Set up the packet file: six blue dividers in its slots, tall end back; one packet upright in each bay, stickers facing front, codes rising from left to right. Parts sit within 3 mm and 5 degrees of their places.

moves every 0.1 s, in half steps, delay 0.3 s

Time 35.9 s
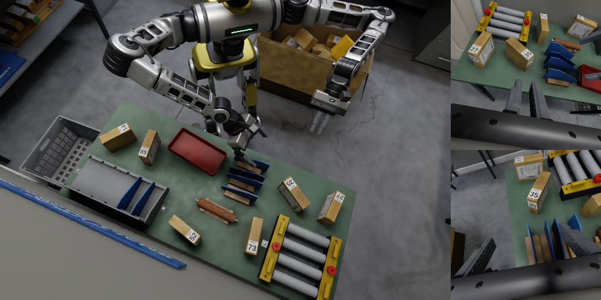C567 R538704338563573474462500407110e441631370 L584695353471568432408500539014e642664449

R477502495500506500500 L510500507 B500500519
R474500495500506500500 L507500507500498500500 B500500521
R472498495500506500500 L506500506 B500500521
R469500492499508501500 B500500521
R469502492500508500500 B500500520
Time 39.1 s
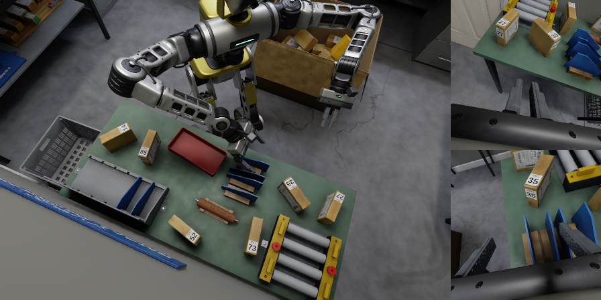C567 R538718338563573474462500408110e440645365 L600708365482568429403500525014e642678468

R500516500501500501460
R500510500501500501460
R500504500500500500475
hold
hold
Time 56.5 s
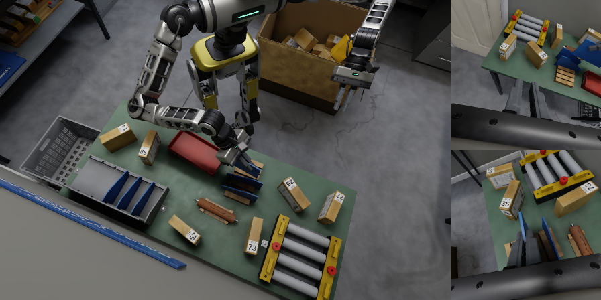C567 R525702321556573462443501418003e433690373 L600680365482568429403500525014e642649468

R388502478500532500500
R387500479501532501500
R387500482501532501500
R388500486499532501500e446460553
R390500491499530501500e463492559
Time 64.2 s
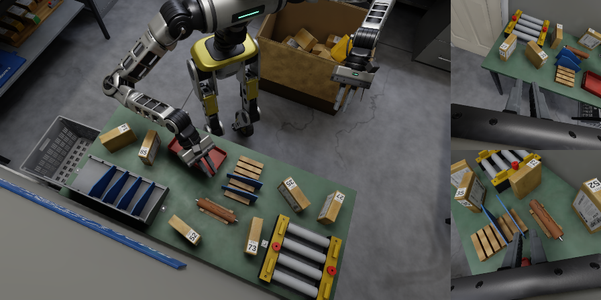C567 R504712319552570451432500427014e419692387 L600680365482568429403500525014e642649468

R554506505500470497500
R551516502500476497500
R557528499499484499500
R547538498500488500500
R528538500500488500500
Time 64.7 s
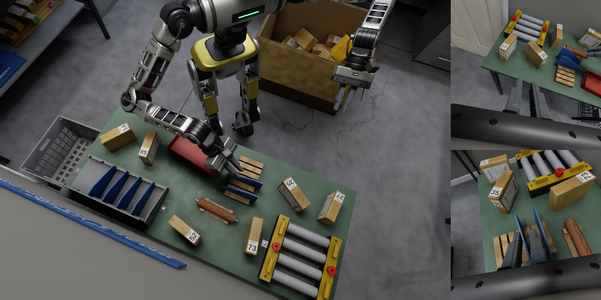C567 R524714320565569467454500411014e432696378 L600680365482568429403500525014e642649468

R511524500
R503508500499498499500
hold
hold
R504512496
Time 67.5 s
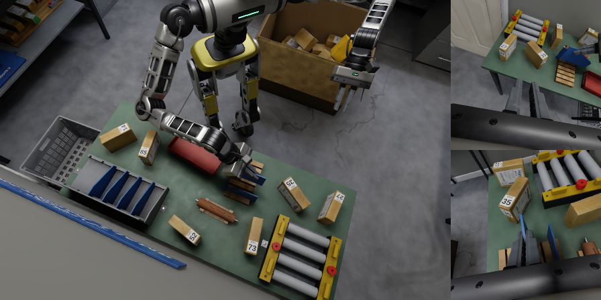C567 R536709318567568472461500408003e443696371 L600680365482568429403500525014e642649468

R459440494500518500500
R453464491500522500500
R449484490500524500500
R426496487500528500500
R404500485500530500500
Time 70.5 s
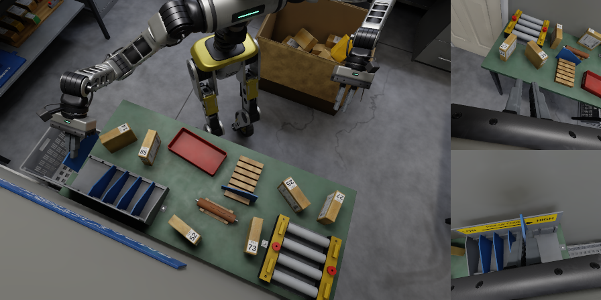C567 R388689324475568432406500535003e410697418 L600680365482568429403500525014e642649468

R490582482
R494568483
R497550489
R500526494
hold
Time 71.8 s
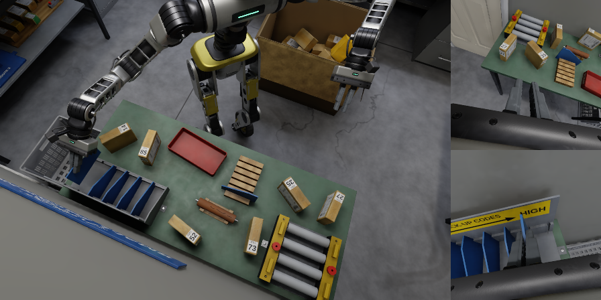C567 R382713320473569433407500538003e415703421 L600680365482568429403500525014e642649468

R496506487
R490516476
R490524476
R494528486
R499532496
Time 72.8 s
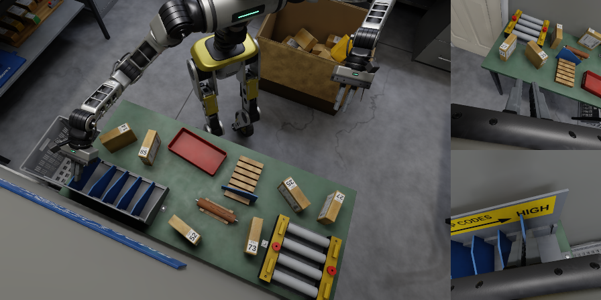C567 R380723315473569433407500538003e416704419 L600680365482568429403500525014e642649468

R500526500
R500520500
R500512500
hold
hold
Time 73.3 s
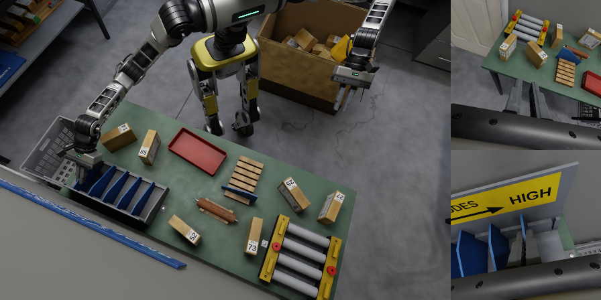C567 R380731315473568432407500538003e418706419 L600680365482568429403500525014e642649468

R500502500500500500511
hold
hold
hold
hold
hold
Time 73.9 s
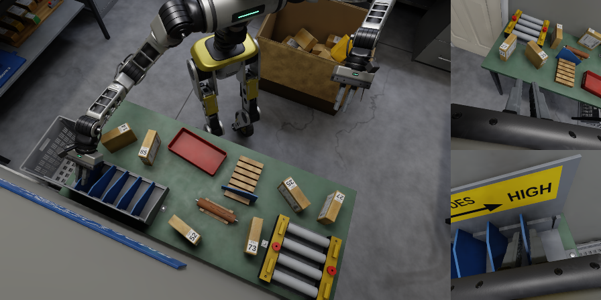C567 R380731315473569433408500538014e418706419 L600680365482568429403500525014e642649468

R506484514
R512466528
R513452535500498500500
R515448531500494500500
R512456520500492500500
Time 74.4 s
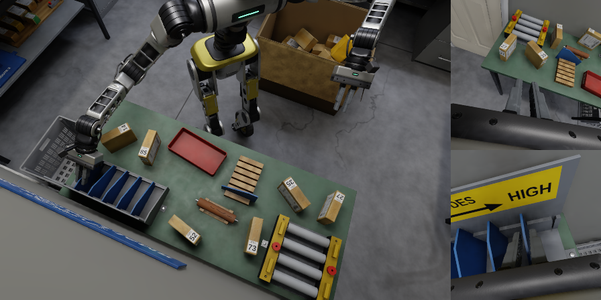C567 R381729317473568432408500538014e418706422 L600680365482568429403500525014e642649468

R513464510500490500500
R527464504500488500500
R542462502500486500500
R545474496501482501500
R545490494501478501500
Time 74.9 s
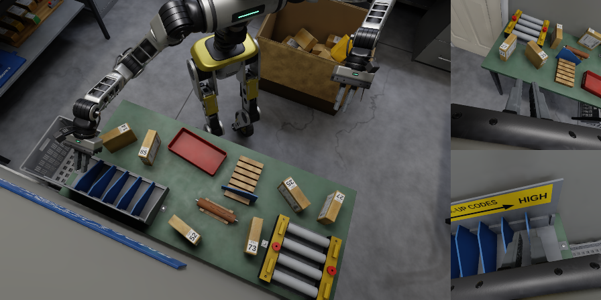C567 R385717323477568431405500532014e415704427 L600680365482568429403500525014e642649468

R564498492501474499500
R586498489500472497500
R602498487500472500500
R610500487500470500500
R613500487500468500500
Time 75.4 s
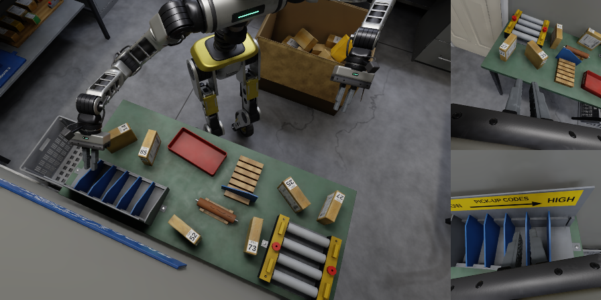C567 R400712322491569428401500512014e414702427 L600680365482568429403500525014e642649468

R613500487499468499500
R613500487499468499500
R613498487500468500500
R614498488500468500500
R613500490500468500500
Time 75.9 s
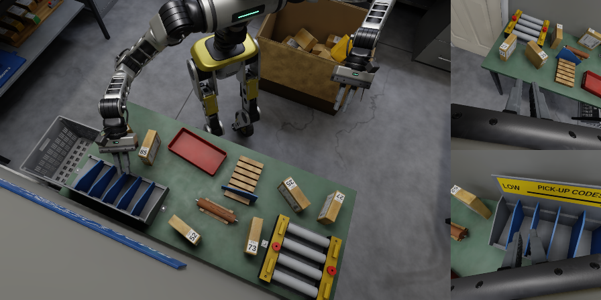C567 R430712318512568428401500484014e415703422 L600680365482568429403500525014e642649468

R612500488500468500500
R612500488501468499500
R610500490501468499500
R612498491499468499500e523500439
R610498490499468499500e533504437
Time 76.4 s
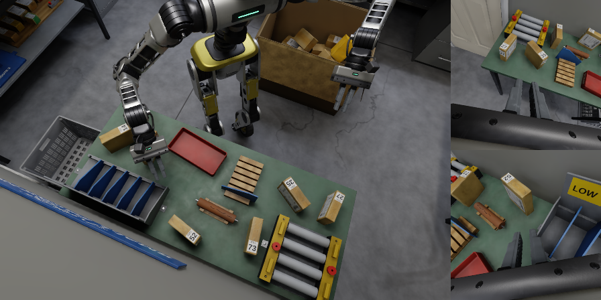C567 R461712314532569435410500455014e415701409 L600680365482568429403500525014e642649468

R610498490500468500500e541504434
R610498490500468500500
R612500491501470499500
R604500490500470497500
R595500491499470499500
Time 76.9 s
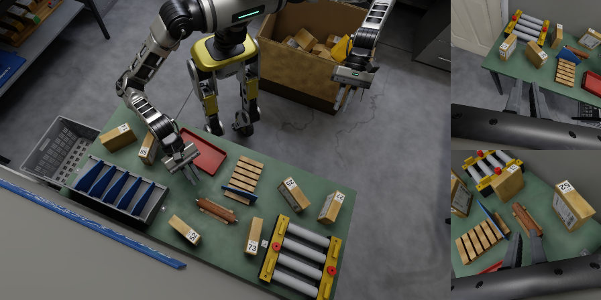C567 R491712311550569447428500431014e425701391 L600680365482568429403500525014e642649468

R571500496499472499500
R551504499500474500500
R548516496500478500500
R555530492500484500500
R547538495500488500500
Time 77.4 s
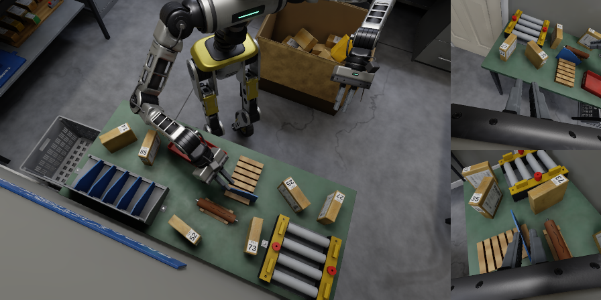C567 R515712309563568463449500414014e438701379 L600680365482568429403500525014e642649468

R528538497500490500500
R511524497
R501508499499498499500
hold
hold
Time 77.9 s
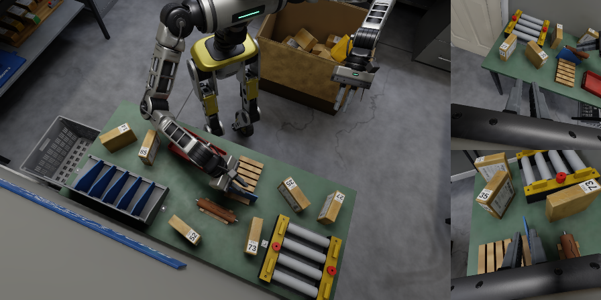C567 R526721308567569472461500408014e445703377 L600680365482568429403500525014e642649468

R506510497
R513524496
R517530494
R514530494e523510502
R513528493
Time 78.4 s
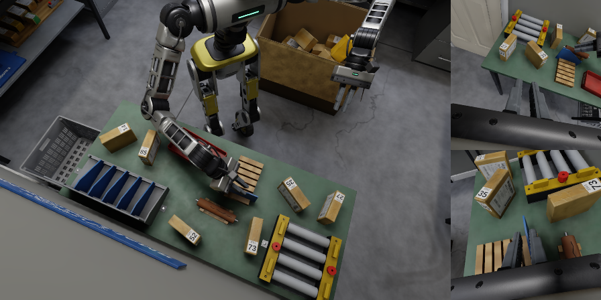C567 R527722308568568472462500408014e446703377 L600680365482568429403500525014e642649468

R513526496
R508514497
hold
hold
R499500501500500500486
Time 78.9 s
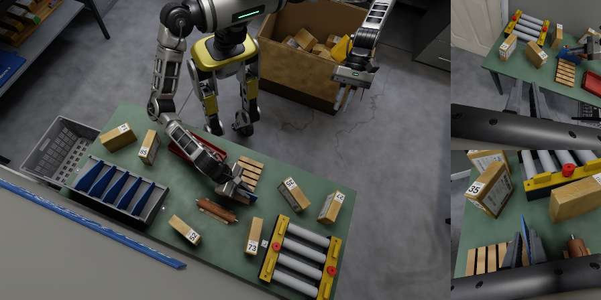C567 R531730306567568472462500408014e450705378 L600680365482568429403500525014e642649468

hold
hold
hold
hold
hold
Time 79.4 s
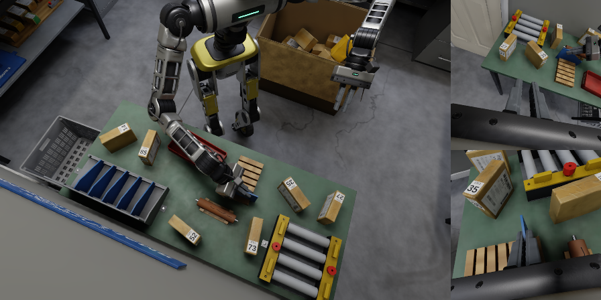C567 R531730306568568472462500408003e450705378 L600680365482568429403500525014e642649468

R500478500
R500452500
R500428500
R500420500
R499428499
R499442499
R489446500501508499500
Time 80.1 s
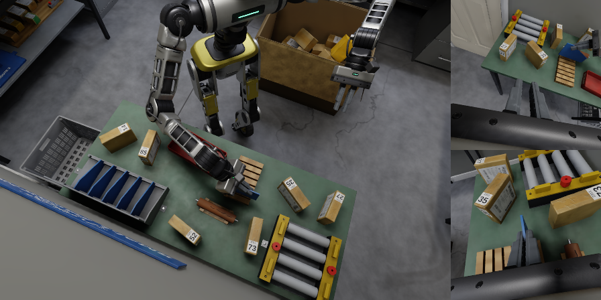C567 R531717306567568472461500408003e449701374 L600680365482568429403500525014e642649468

R476444502500514500500e491490494
R465456505500514500500
R458474506500516500500
R448488505500518500500
R439494505500522500500
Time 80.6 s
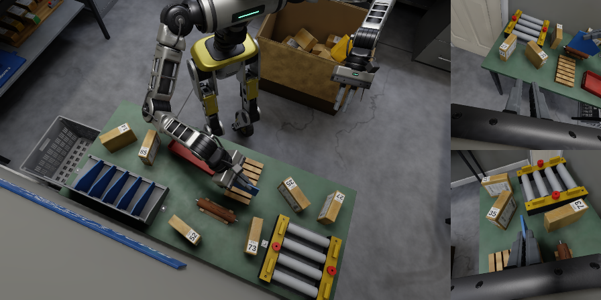C567 R526702307565568467454500411003e447698372 L600680365482568429403500525014e642649468

R420498508500526500500
R400500514501526501500
R390502516501526501500e427498555
R389502515500528500500e433500561
R389502515500528500500e440498565
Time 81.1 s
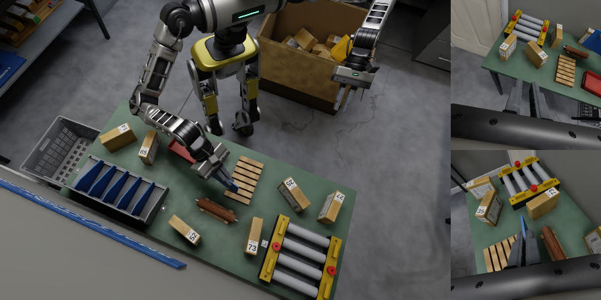C567 R506700309556568453436500423003e432698380 L600680365482568429403500525014e642649468

R389500515500528500500
R389500515500528500500
R387502516501528501500
R387502516503528500500
R387502516500528500500
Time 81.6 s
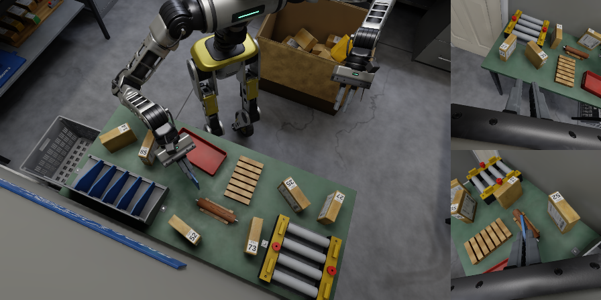C567 R476700313543568440419500442003e417697398 L600680365482568429403500525014e642649468

R386502515500528500500
R384502516500528500500
R384502516500528500500
R386504517501530501500
R386504517503530500500e506512531
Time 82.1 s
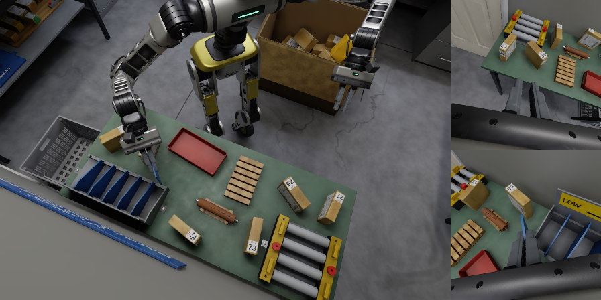C567 R445700318526568431407500465003e413700414 L600680365482568429403500525014e642649468

R386502517500528500500
R386502517500528500500
R384502519500528500500
R384502519500528500500
R387500519501528501500
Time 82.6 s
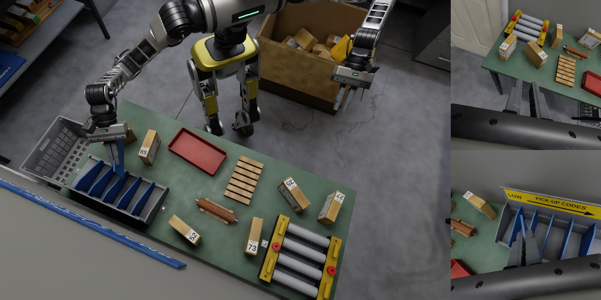C567 R414700323507568427400500490003e414702423 L600680365482568429403500525014e642649468

R397500517501530501500
R408502514500530500500
R425506508500526500500
R441514504500524500500
R443530495500522500500
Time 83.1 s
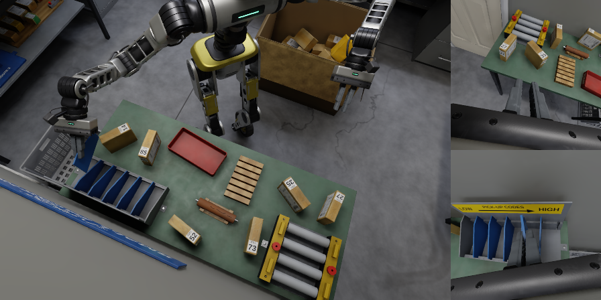C567 R386700328488568428401501517003e413701425 L600680365482568429403500525014e642649468

R443548487500518500500
R456550482499514501500
R477542483500512503500
R491524489
R499508496500502500500
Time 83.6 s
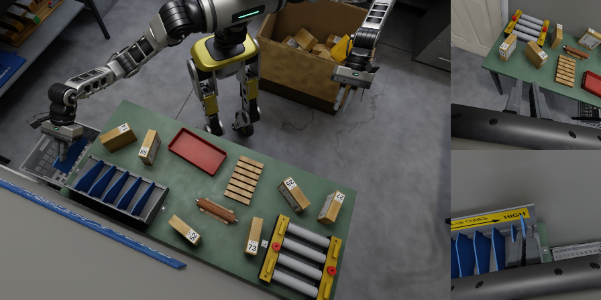C567 R370709327475568431406501535003e413702423 L600680365482568429403500525014e642649468

hold
hold
hold
R494506486
R488514475
R490522476500502500500
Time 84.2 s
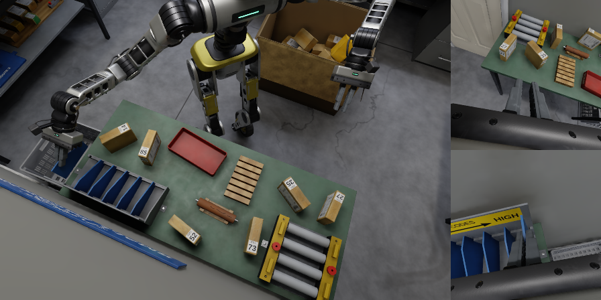C567 R369712325473568432407500538003e414702422 L600680365482568429403500525014e642649468

R495528485
R498532493
R500534500
R500536500
R500534500
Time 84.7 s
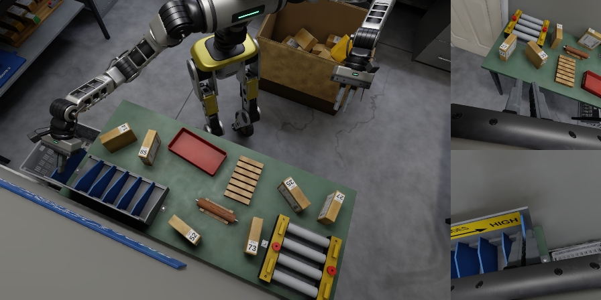C567 R367718320472568433408500538003e414702419 L600680365482568429403500525014e642649468

R500532500
R500528500e513510498
R501526501
R501522501
R500512500
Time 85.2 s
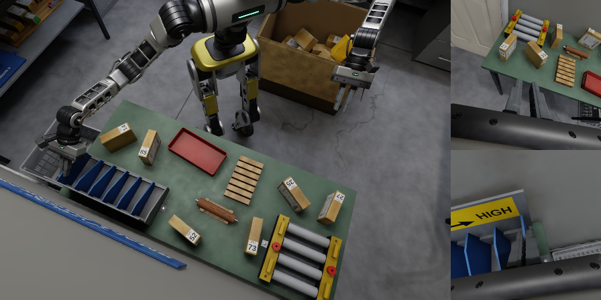C567 R367727320472568433408500538003e417705419 L600680365482568429403500525014e642649468

hold
hold
R500502500500500500511
hold
hold
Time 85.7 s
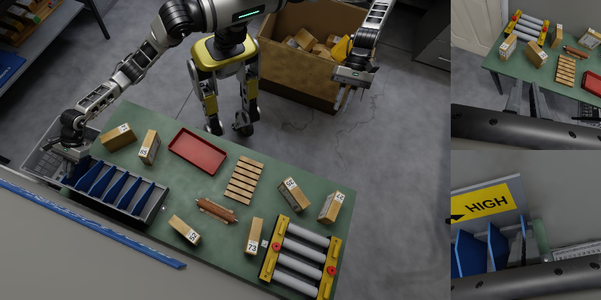C567 R367731320472568432408500538003e418705419 L600680365482568429403500525014e642649468

hold
hold
hold
hold
hold
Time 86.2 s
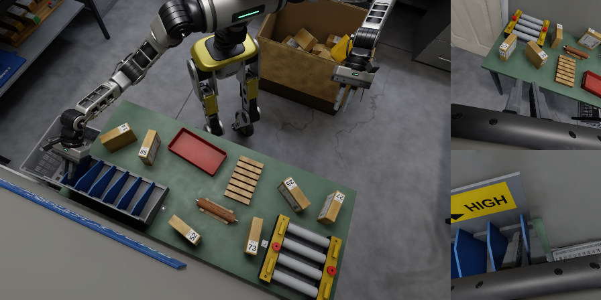C567 R367731320472568433408500538014e418706419 L600680365482568429403500525014e642649468

R506484514
R512468528
R513454535500498500500
R512448531
R510456521501496499500
R511464508501496499536
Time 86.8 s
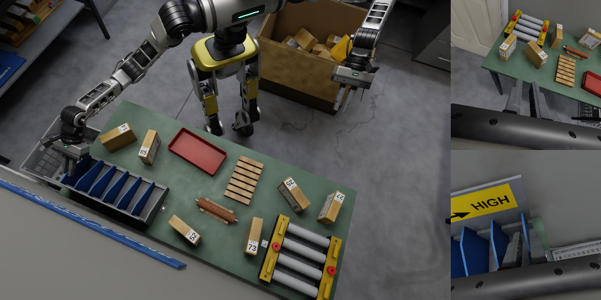C567 R369726324472568432408500538014e418706424 L600680365482568429403500525014e642649468

R528464494501494499500
R552464484503490500500
R574476472503486500500
R588488460501486499500
R595496456501486499500
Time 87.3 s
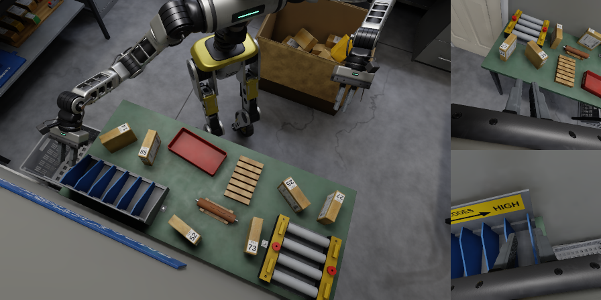C567 R375715327476569432406501534050e415703425 L600680365482568429403500525014e642649468

R600498454503486500500
R600500454503486500500e509506462
R600500454501486499500
R600498454501486499500
R598498456501486499500
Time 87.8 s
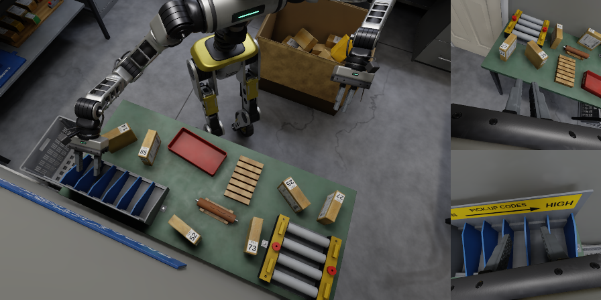C567 R399712316485571431402500522050e417704417 L600680365482568429403500525014e642649468

R598500456501486499500
R600498454503488500500
R598498456503488500500
R600498460501486499500
R603500466501486499500e534500447
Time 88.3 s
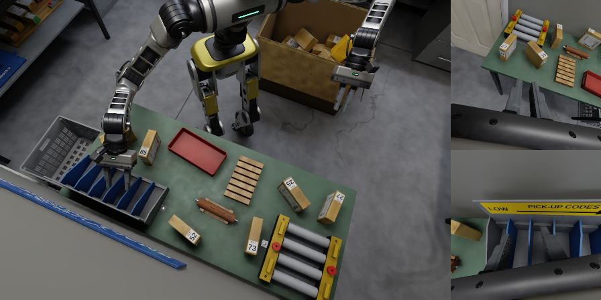C567 R426712303494572431400500509050e419703404 L600680365482568429403500525014e642649468

R604498470501486499500e542504448
R606498477501484499500e544504451
R607498484503484500500e547504457
R610498493501486501500e536494460
R609500500501486499500e530490463
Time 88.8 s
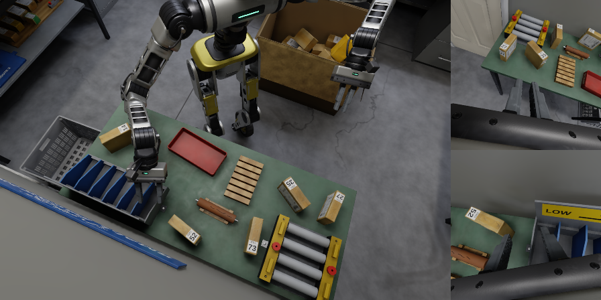C567 R454712293502573432400500497050e428703389 L600680365482568429403500525014e642649468

R606500508501486499500e535494467
R608498515503486500500e532490467
R608498521503486500500e533490468
R604498528503486500500e531488471
R604500534503486500500e535492475
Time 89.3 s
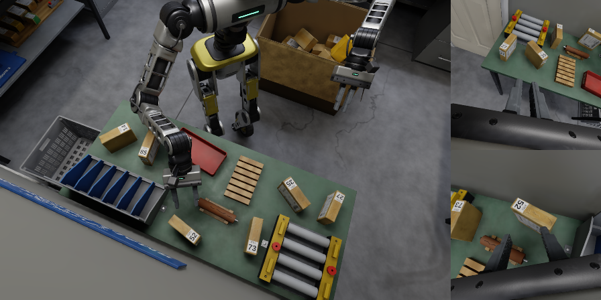C567 R484711293511575435401500484050e438701379 L600680365482568429403500525014e642649468

R602498538501486499500e536490474
R602500538503486500500e536484471
R601498539503486500500e542482471
R601498539503486500500e546480470
R601500539501486501500e555484475
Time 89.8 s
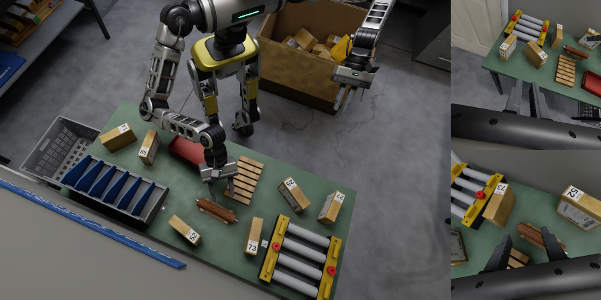C567 R512711301519576438404500471050e448697371 L600680365482568429403500525014e642649468

R601500539501486501500e559480476
R601498539503486500500e559474476
R600498538503486500500e560474478
R595504537503484500500e561474483
R585518530503486500500e554480491
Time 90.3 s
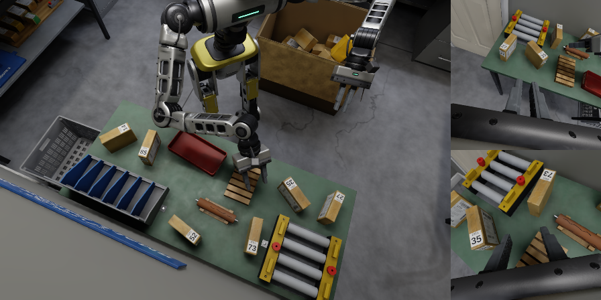C567 R540711312526578442409500459050e463692363 L600680365482568429403500525014e642649468

R570530520501488501500e545492499
R545540511500490500500
R524540501501494499500
R508526500501496499500
hold
